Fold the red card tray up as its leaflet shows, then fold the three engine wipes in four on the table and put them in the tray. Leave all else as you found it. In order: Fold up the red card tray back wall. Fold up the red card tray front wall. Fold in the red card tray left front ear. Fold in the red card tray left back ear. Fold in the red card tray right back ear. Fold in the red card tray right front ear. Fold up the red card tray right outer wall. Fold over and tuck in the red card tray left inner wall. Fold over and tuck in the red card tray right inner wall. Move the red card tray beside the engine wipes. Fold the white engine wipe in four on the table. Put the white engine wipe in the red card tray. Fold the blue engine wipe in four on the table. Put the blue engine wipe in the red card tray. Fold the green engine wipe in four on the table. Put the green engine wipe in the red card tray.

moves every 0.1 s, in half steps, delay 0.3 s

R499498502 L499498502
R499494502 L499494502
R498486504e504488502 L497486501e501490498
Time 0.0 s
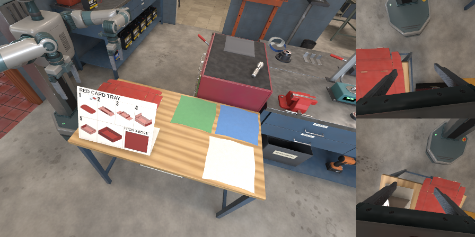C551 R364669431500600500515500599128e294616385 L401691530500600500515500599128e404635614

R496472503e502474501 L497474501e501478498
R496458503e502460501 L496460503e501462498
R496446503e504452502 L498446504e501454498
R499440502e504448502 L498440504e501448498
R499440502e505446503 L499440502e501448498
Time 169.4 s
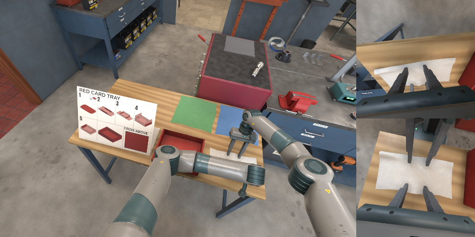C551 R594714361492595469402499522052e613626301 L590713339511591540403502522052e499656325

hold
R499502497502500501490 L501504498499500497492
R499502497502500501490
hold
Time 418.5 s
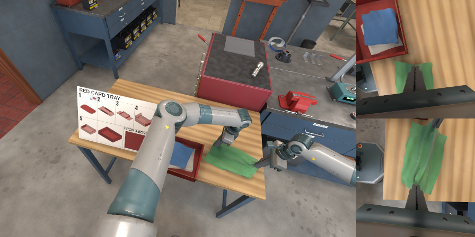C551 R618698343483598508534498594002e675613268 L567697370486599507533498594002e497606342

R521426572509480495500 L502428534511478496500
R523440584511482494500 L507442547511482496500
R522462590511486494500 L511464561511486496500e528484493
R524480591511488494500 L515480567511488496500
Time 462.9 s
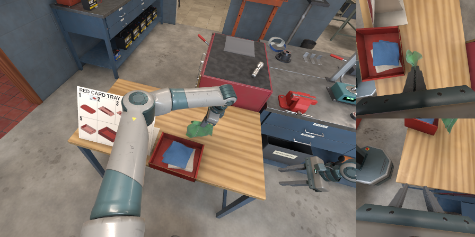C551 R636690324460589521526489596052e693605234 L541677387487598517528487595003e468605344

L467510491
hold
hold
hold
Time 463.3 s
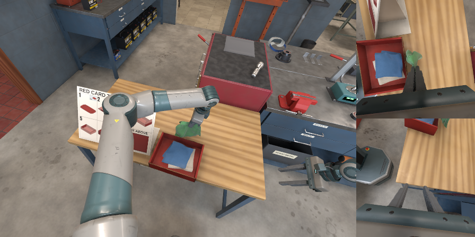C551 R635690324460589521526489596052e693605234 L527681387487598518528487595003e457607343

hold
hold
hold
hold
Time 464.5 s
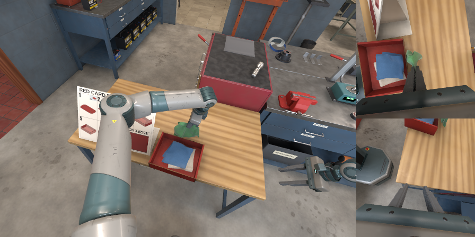C551 R636690324460589521526489596052e693605234 L527681387487598518528487595003e456607343

L481542414511500496500e463528489
L482542416511502496500e468524489
L478544419510500498500
L478546421510500498500
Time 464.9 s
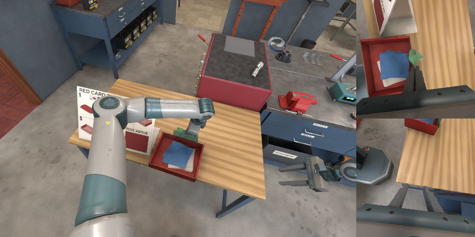C551 R636690324460589521526489596052e693604234 L524687375488596524528480594003e449610341

L478548424510500498500
L480550429511500496500
L482550434
L484546444505500498500
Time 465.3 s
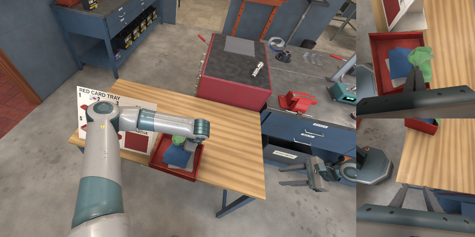C551 R636690324460589521526489596052e693604234 L521695361490595530528473592003e444616339

L487542452505500498500
L488536459
L492522474503500499500
L495510487
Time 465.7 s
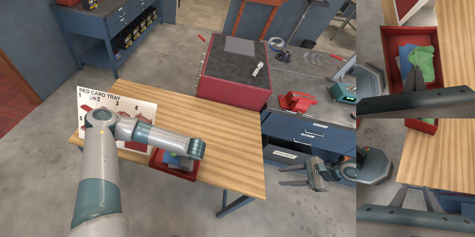C551 R636690324460589521526489596052e693604234 L518703351491593535527469591003e442623337

hold
hold
hold
L498506495505500498500
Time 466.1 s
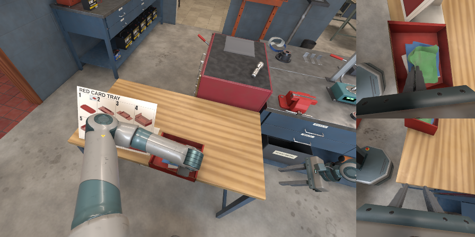C551 R636690324460589521526489596052e693604234 L517707347492593536527467590003e441625336

L498512495508500497511
L497512496
L500504504504500500510
L502498510
L503494508
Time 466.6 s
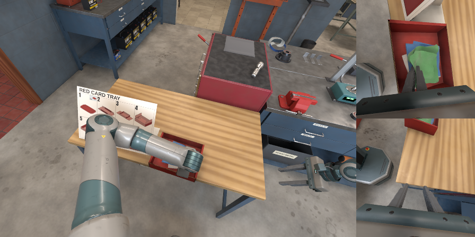C551 R636690324460589521526489596052e693604234 L517709346492592539527464589014e441627336

L496488494497500501500
L493482477493500501504e496486503
L488472465486500502500e494474504
L489462462480500504504
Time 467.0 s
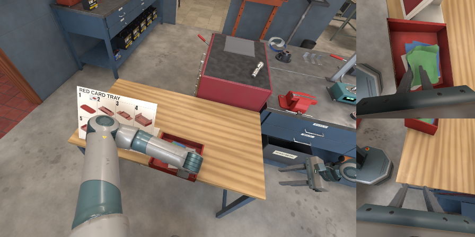C551 R636690324460589521526489596052e693604234 L518709347492591540527463589024e442627336

L491442472477500507500
L495424487474500508504
L501406512472500507500
L506402525472500507500
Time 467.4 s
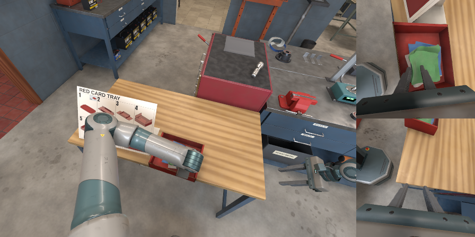C551 R636690324460589521526489596052e693604234 L516704342491594532527471592032e441622337

L505426522480500504500
L503460512
hold
L498496499
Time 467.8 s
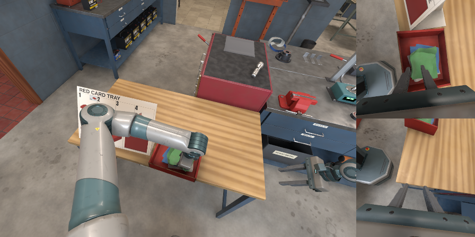C551 R636690324460589521526489596052e693604234 L517689344487598517528487595036e441611338

L499498497500500500500
hold
L496500503501492498500
L495504511502478496500
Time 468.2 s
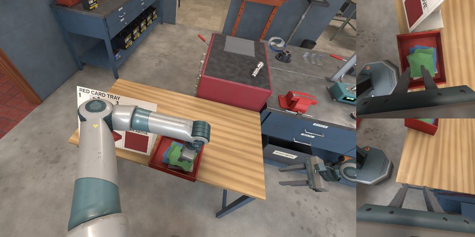C551 R636690324460589521526489596052e693604234 L517686345486598515529490595036e442610339

L493506519503464495500
L492508523503456493500
L492508523505454494500
L492508523505454494500e496506498
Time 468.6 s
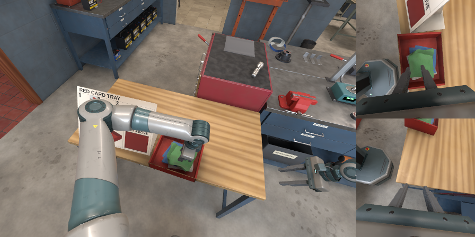C551 R636690324460589521526489596052e693604234 L517686347486598514518489598036e441611338

L493508523505454494500
L493508523503454493500
L493508523503454493500
L492508523503454493500
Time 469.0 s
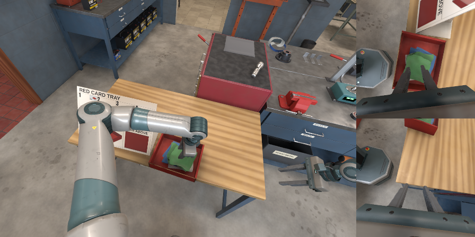C551 R636690324460589521526489596052e693604234 L516688351486598512491486599036e440612338

L492508523505454494500
L493508523505456494500
L493510523505456494500
L494512522505456494500
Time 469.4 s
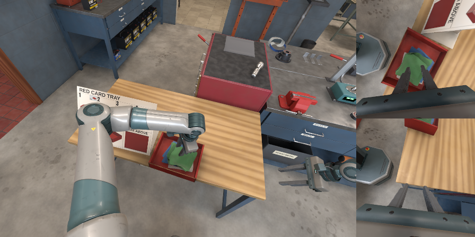C551 R636690324460589521526489596052e693604234 L515690355487599511463485592036e439615337

L494516522503454493500
L494520522503454493500
L492522521503454493500
L492524521503454493500e497516496
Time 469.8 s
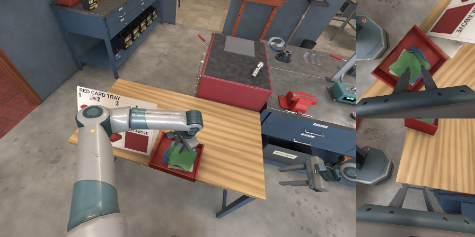C551 R636690324460589521526489596052e693604234 L514692359488599510440485578036e438617337

L493526519503456493503e497514496
L493526519503456493500
L495522515503464493500
L496512509502476496500
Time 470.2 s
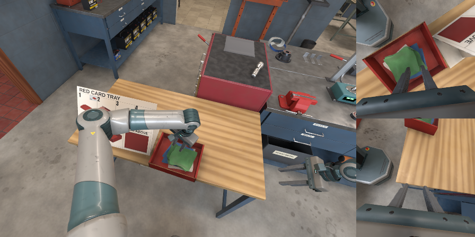C551 R636690324460589521526489596052e693604234 L513696363490599508420487559039e438620336

L496504503501490498500
hold
hold
hold
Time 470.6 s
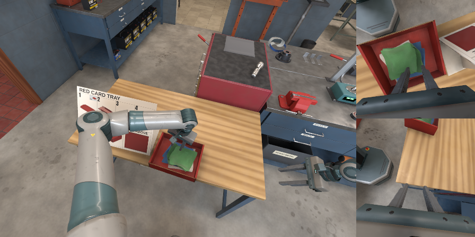C551 R636690324460589521526489596052e693604234 L512699365491599507411489544039e437622335

hold
L498506499500502500493
L496514500500504500487
L495520502500506500500
L493522501500506500495
L493522501500506500500
L492522498500506500500
